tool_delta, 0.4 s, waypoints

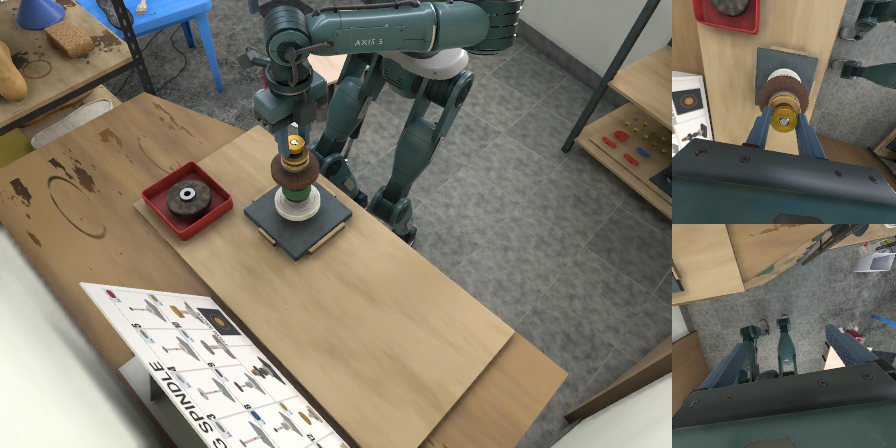R -197 597 978, 0 100 0, -75 0 66, 110. L -55 630 595, 0 100 0, 75 0 66, 34. Base. Camera 857, 2 83 56, 100 -3 0

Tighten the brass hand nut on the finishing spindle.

R501500499 L500500499500500605496 B500500500
